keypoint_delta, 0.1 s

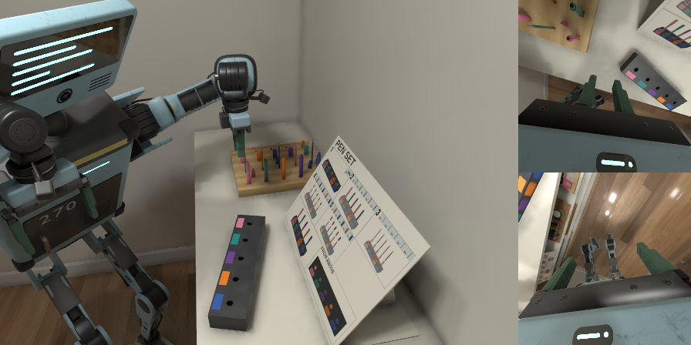R -385 424 487, 0 100 0, -62 0 -79, 110. L -74 471 853, 0 100 0, 28 0 -96, 30. Base. Camera 1489, -2 54 84, 100 4 0

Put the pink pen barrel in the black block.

R500500500 L507507538506500504491500498 B500500500
